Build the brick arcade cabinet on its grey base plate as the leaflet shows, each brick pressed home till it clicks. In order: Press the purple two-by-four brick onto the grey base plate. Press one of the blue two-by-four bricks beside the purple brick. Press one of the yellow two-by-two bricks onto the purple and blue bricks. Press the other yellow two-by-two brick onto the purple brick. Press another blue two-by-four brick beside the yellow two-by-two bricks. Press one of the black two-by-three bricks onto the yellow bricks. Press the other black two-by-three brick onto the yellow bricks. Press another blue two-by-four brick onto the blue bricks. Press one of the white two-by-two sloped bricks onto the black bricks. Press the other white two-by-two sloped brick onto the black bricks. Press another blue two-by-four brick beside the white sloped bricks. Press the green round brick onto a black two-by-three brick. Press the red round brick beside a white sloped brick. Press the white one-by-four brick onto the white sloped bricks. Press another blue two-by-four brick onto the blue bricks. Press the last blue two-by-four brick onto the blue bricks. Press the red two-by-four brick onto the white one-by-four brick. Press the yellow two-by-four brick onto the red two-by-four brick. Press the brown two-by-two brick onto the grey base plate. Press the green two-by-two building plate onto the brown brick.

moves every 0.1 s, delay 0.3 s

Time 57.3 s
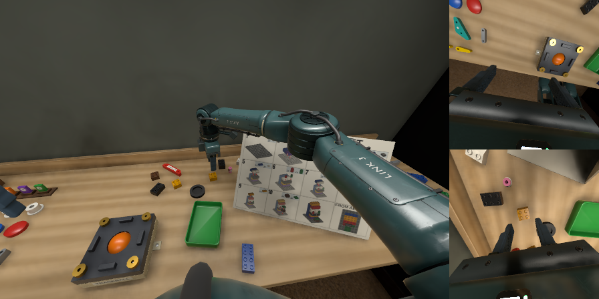C537 R488608367501600500527500404045e544542319 L391565286500600500599500515110e366537220

R500500500
hold
hold
hold
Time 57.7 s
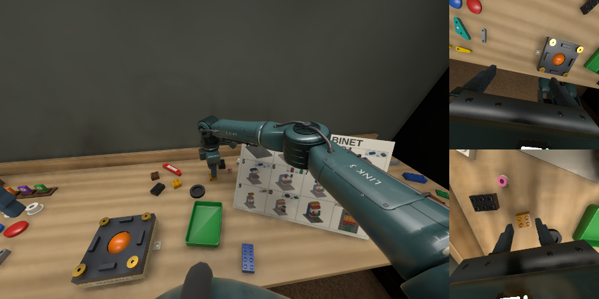C537 R488616367501600501527500404045e543547319 L391565286500600500599500515110e366537220

hold
R501499500
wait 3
R499509501500500500497
R499517501
R499519500
R500513500
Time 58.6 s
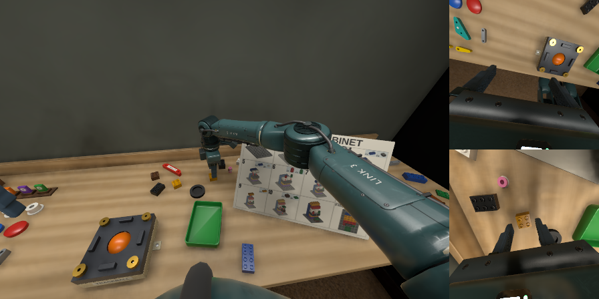C537 R488616367501600500527500404045e544546319 L391565286500600500599500515110e366537220

R500507500
R500503500
hold
R500500500500500500478
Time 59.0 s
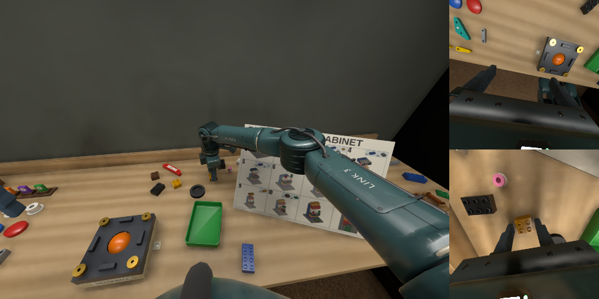C537 R488623367501600500527500404042e542550318 L391565286500600500599500515110e366537220

hold
hold
hold
hold
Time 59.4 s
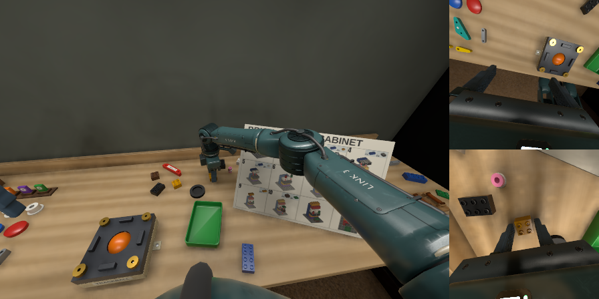C537 R488623367501600500527500404038e541551318 L391565286500600500599500515110e366537220

hold
R501482500
R501464500500501500500
R501450500500502500500
R500448499499502500500
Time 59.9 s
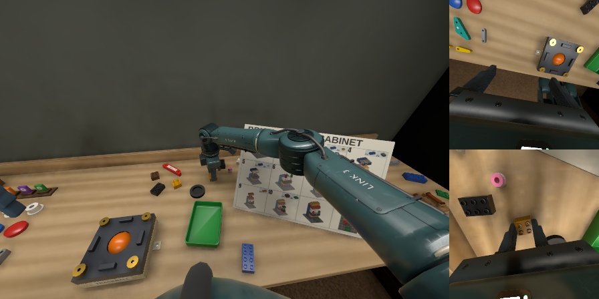C537 R488623367501600500527500404030e541551318 L391565286500600500599500515110e366537220

R500445500500502500500
R500445499500503500500
R500444499500503500500
R500445500500503500500
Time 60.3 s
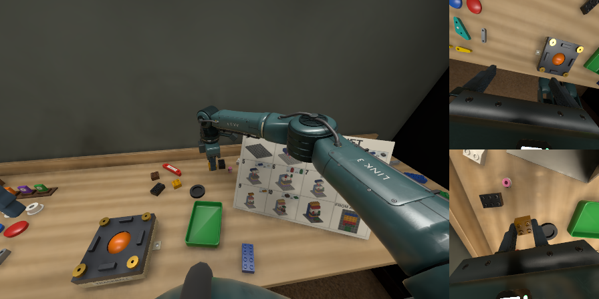C537 R488605367500600500525500403030e545541319 L391565286500600500599500515110e366537220

R500445500500502500500
R501446499500502500500
R507446497500503499500
R515451493500503499500
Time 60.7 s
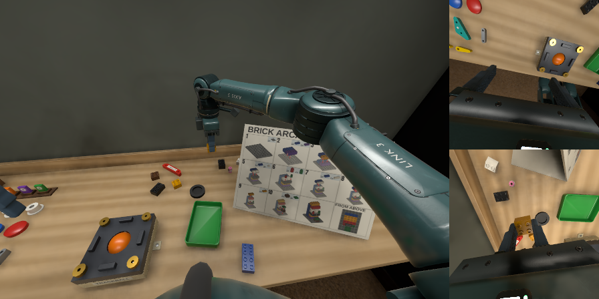C537 R488581367500600501521501402030e545529318 L391565286500600500599500515110e366537220

R529461488500503500500
R542475484
R549490481499502500500
R551501479499503500500e561497493
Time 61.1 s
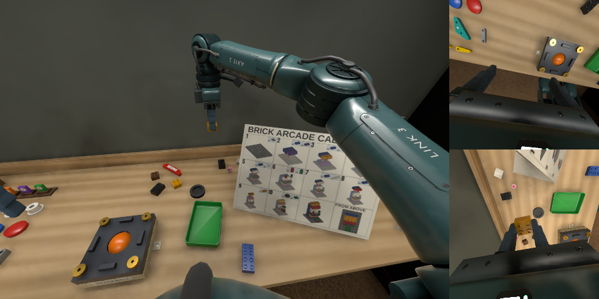C537 R491559366500600501517501401030e545518316 L391565286500600500599500515110e366537220

R551508479499503500500e560500489
R551510479499503500500
R552511479499503500500
R551511479500503499500
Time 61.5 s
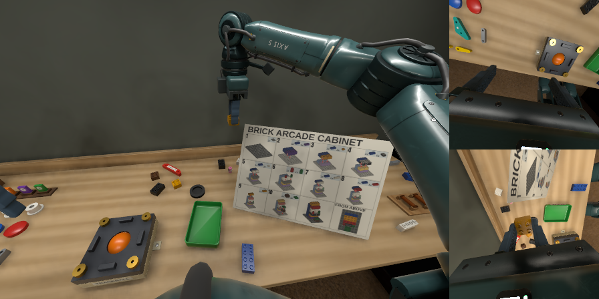C537 R510552358500600501514501401030e568514314 L391565286500600500599500515110e366537220

R551511479500503499500
R551510479
R551510480499502500500
R551510480499503500500
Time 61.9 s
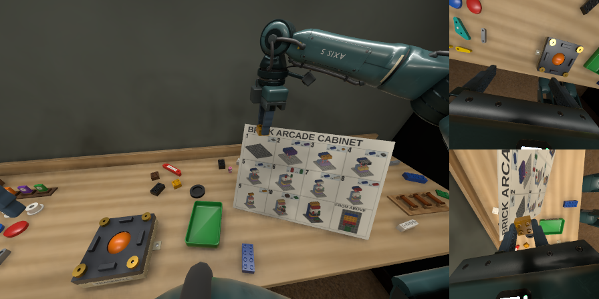C537 R531556350500600501510501400030e591517308 L391565286500600500599500515110e366537220

R550510479499503500500
R550510479500502500500
R551510480500503500500
R551510480
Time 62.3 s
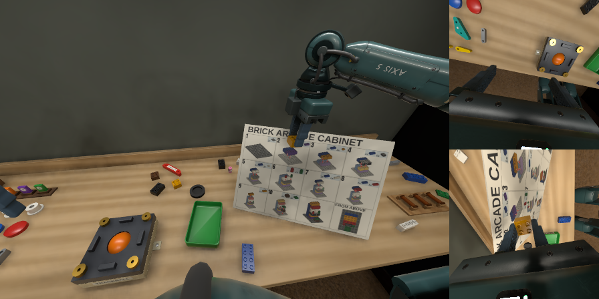C537 R553561341500600501506501400030e610523296 L391565286500600500599500515110e366537220

R551510479499503499500
R550510479500503499500
R550510480500503499500
R550510480500502500500
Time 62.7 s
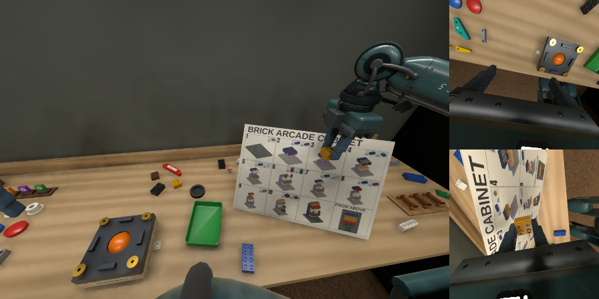C537 R574565333499600501502501400030e624531280 L391565286500600500599500515110e366537220

R550510481499502500500
R550511482499503500500
R551513486500503500500
R552515489500503499500e502514473
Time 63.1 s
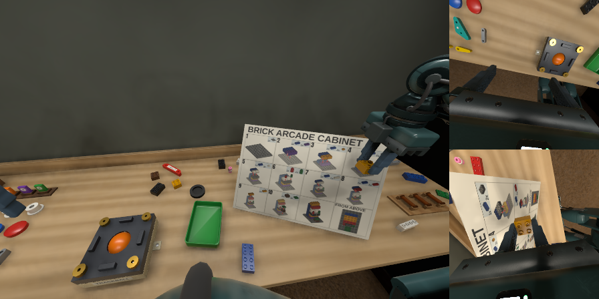C537 R596569324500600501498501400030e632538263 L391565286500600500599500515110e366537220

R551518494500503499500e500512481
R550520499e500509488
R550523505500502500500
R549525508500503500500
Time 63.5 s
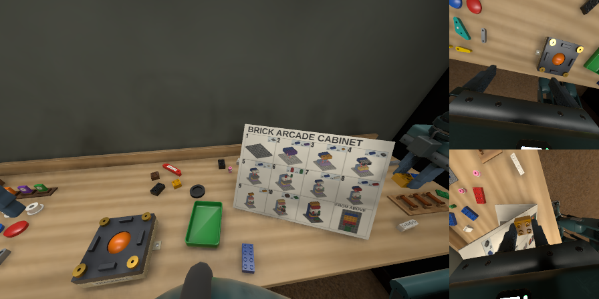C537 R618574317500600500494500400030e634544249 L391565286500600500599500515110e366537220

R547526511501503499500
R547527513501503499500
R546527514
R544525514500502500500
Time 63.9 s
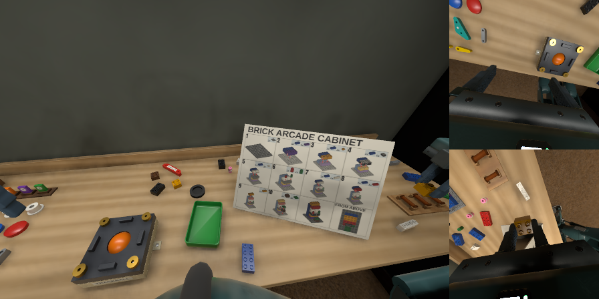C537 R639584318499600500491500400030e634546246 L391565286500600500599500515110e366537220

R537522512500502500500
R528516510501502499500
R516508507501501499500
R505503503
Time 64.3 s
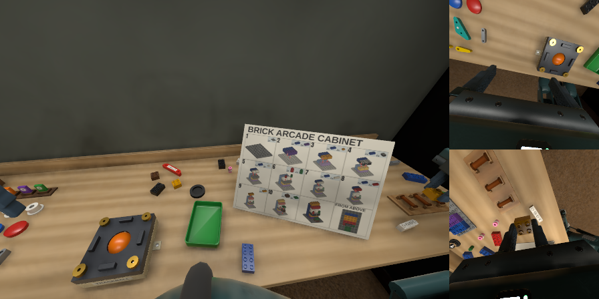C537 R658595323499600500487500401030e634543253 L391565286500600500599500515110e366537220

hold
hold
hold
hold
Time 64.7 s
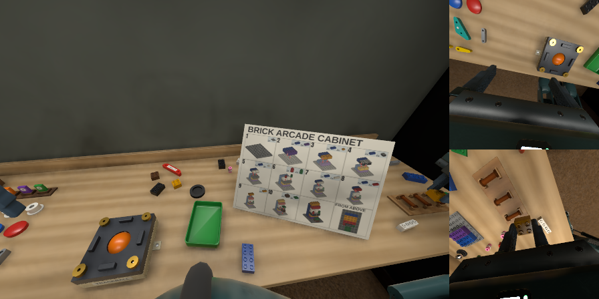C537 R666600325500600500485500401030e633542258 L391565286500600500599500515110e366537220

hold
R499500501
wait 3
B500498502
B502494506
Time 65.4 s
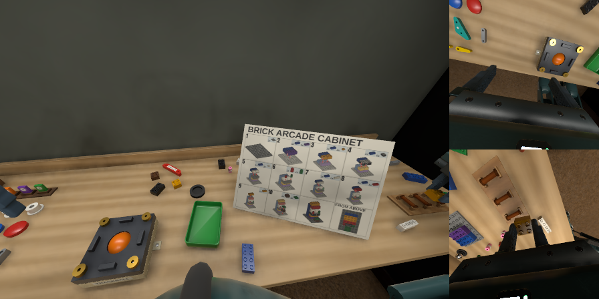C537 R666600326500600500485501401030e633542258 L391565286500600500599500515110e366537220

B503488512
B505481518
B506475523
R501501500 B507470528
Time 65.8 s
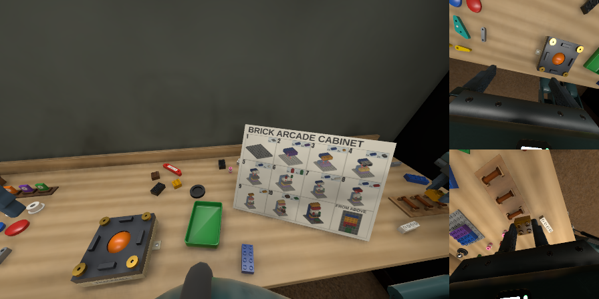C537 R666600326500600501485501401030e633542258 L391565286500600500599500515110e366537221

B508467531
B509465534
B509465534
B509466534
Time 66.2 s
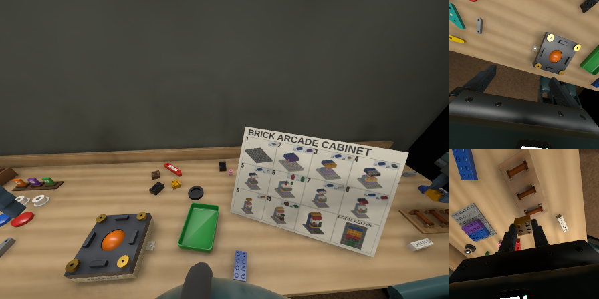C537 R666600326500600501485501401030e632542256 L391565286500600500599500515110e365537221

B509467532
B508471528
B506475524
B505480520
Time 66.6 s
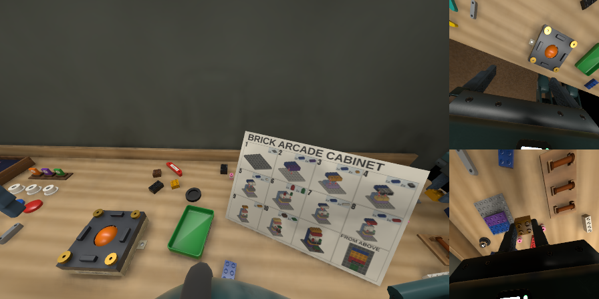C537 R666600326500600500485500401030e632542256 L391565286500600500599500515110e365537221

B503486514
B502493506
hold
hold
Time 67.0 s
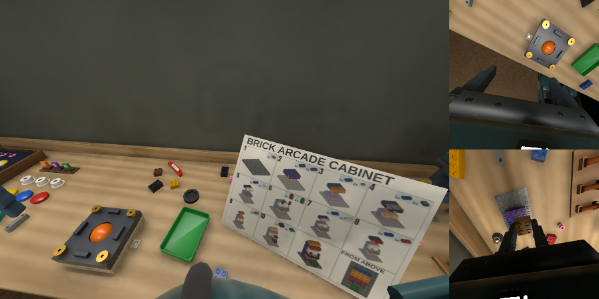C537 R666600326500600500485500401030e632542257 L391565286500600500599500515110e365537221

hold
hold
R500503500
R500514500
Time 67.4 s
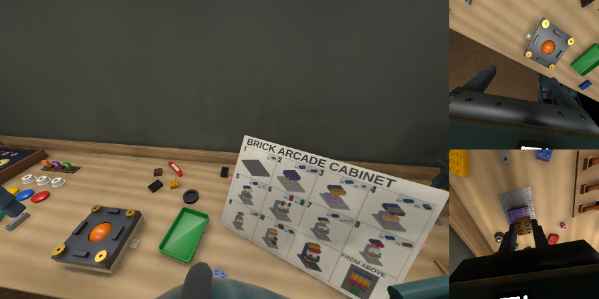C537 R666600326500600500485501401030e633542258 L391565286500600500599500515110e366537220

R500527501
R500532501
R500529501
R500517500
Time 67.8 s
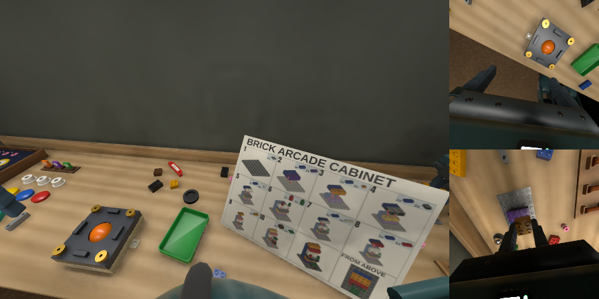C537 R666604326500600500485500401030e633542258 L391565286500600500599500515110e366537220

hold
hold
hold
hold
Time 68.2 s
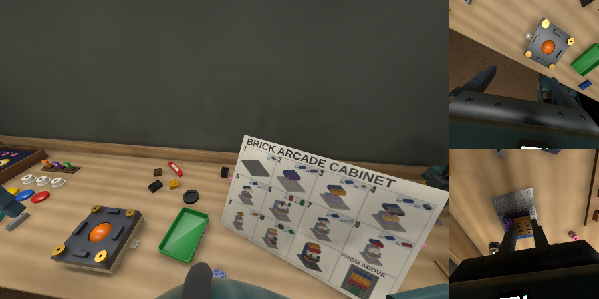C537 R666613326501600500485501401030e632543261 L391565286500600500599500515110e366537220

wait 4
R499502500
R498505500
R499506500
R500506500
R500507500
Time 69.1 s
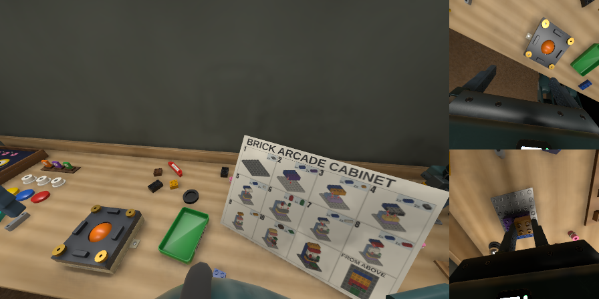C537 R666613326501600501485501401030e632543260 L391565286500600500599500515110e366537220

R500509501
R500510500
R500511500
R500511500
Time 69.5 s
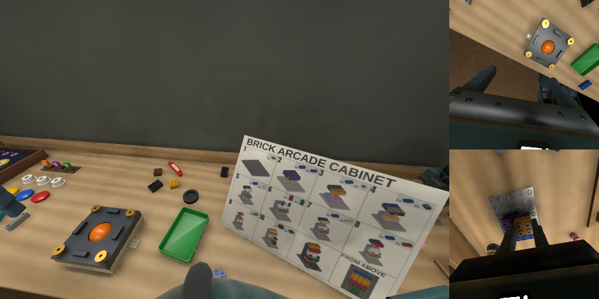C537 R666616326501600501485501401030e632543261 L391565286500600500599500515110e366537220

R500510500
R500506500
R500502500
R500501500
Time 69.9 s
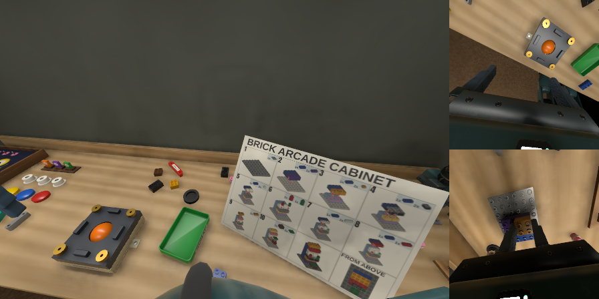C537 R666617326501600501485501401030e633543262 L391565286500600500599500515110e367537221

hold
hold
R500501500500500501510
R500501500500500501509
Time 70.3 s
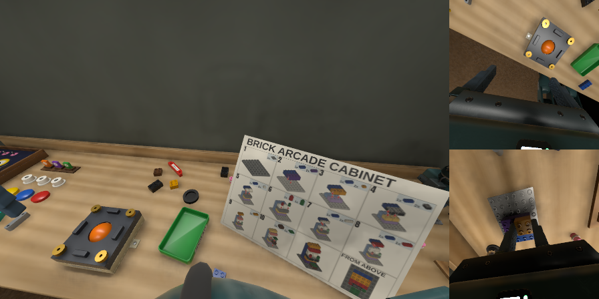C537 R666616326501600500485500401030e632543261 L391565286500600500599500515110e366537220

hold
hold
hold
hold
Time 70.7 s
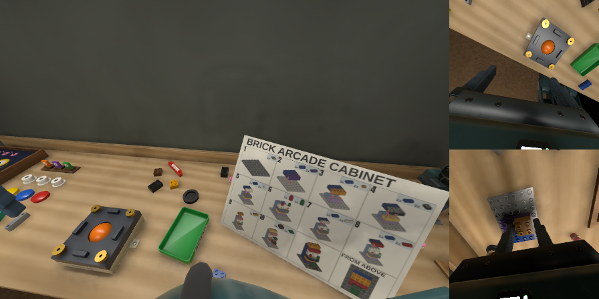C537 R666617326500600500485500401039e632543261 L391565286500600500599500515110e366537220

R500481500
R499462501500502500500
R494450502500505499500
R487448503500506499500
R477451506500507500500
R468457509500507500500
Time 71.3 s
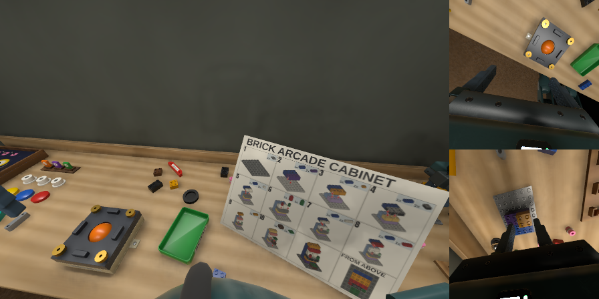C537 R665607326500600500483500401039e633542260 L391565286500600500599500515110e366537220

R458467513500507500500
R452475515499507500503
R449482516499507500500
R448486516500506500500
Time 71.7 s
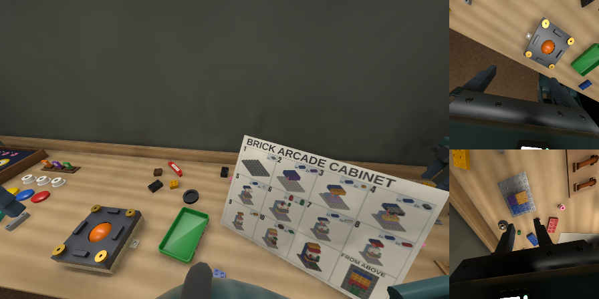C537 R654587329501600501474501404039e633541257 L391565286500600500599500515110e366537220

R448488516500506501500
R447487516500507501500
R447487517500507500500e492489521
R448487516500507500500e491488523
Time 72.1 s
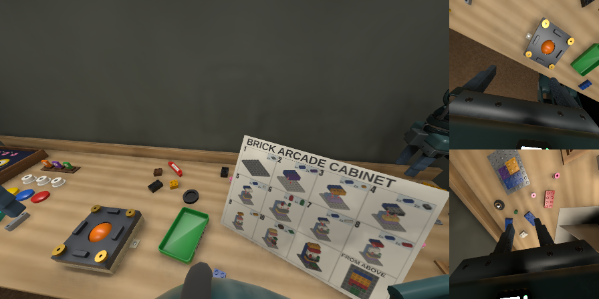C537 R633580336501600501464501407042e632540262 L391565286500600500599500515110e366537220

R448487516500507501500e489487525
R448488516500507501500
R447487517500507500500
R447487517500507500500
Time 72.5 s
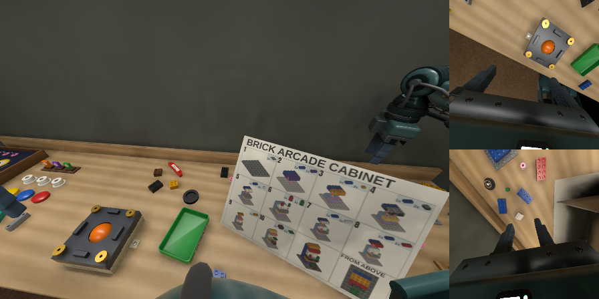C537 R610574343501600500455501411042e629536271 L391565286500600500599500515110e366537220

R447487516500507501500
R447487515500507501503
R447487512500507500500
R447486510501507500500e473484526
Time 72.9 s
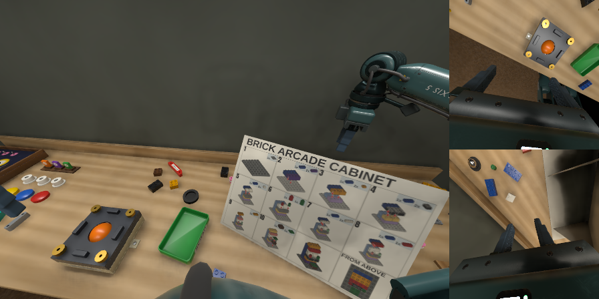C537 R588568350501600500446501416042e622531284 L391565286500600500599500515110e366537220

R446486507501506500500
R445485505501506500500
R445486503500507500500
R445486501500507501500
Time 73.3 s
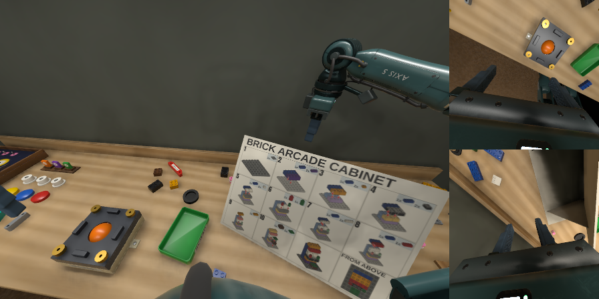C537 R565563355501600500438501422045e611525296 L391565286500600500599500515110e366537220

R446486499500507501500
R446486498500507500500
R445486498500507500500e458484514
R445486498501507500500
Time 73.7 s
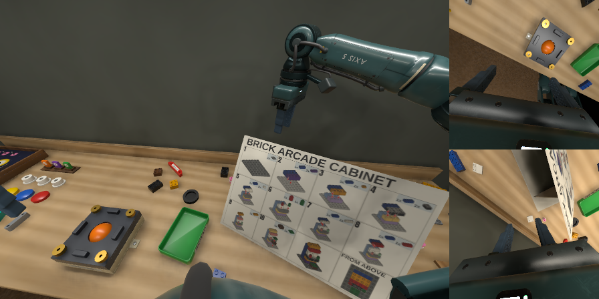C537 R542557356501600500431501428045e597520306 L391565286500600500599500515110e366537220

R445485498501506501500
R445486498500506501500
R445486498500507500500
R444486498500507500500
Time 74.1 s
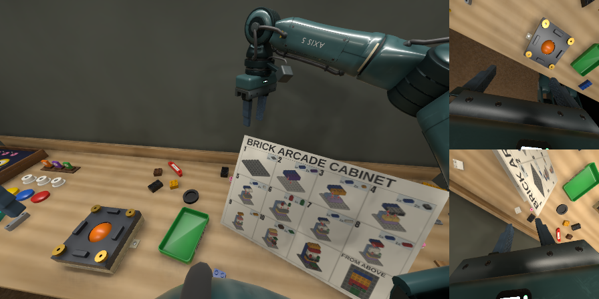C537 R518550355501600501423501436045e579513311 L391565286500600500599500515110e366537220

R445489498501507500500
R445496498501507500500
R450511498500507501500
R457527499500506501500
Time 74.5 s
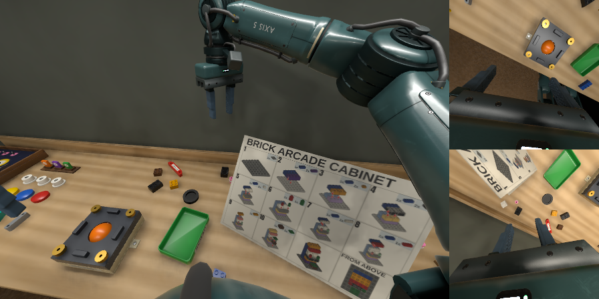C537 R495544354501600500417500444045e557509313 L391565286500600500599500515110e366537220

R472542500501506500500
R485552501501507500500
R495556501500507501500
R499557501500507501500
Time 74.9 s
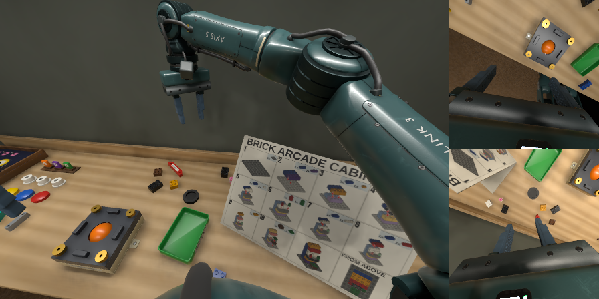C537 R475551353500600500412500452045e536512311 L391565286500600500599500515110e366537220

R501556500500507500500
R500554500500506500500
R500546500500505501500
R500535500500504501500
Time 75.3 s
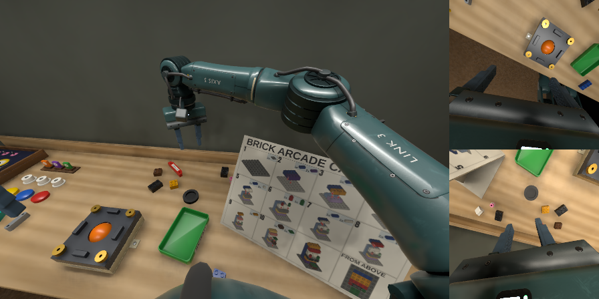C537 R473575353501600500408501461045e537522315 L391565286500600500599500515110e366537220

R500519500
R500506500500501500500
R500500500
hold
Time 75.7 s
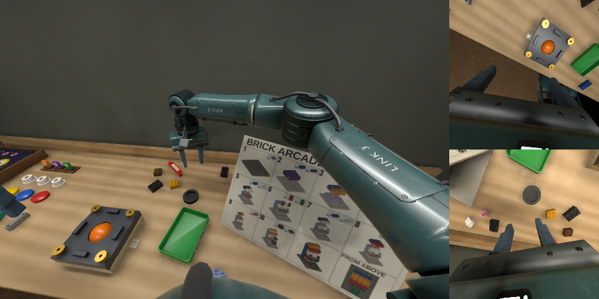C537 R473593353500600500405500468045e538531317 L391565286500600500599500515110e366537220

B500501500
B501505500
B503511500
B505519500
B507526501
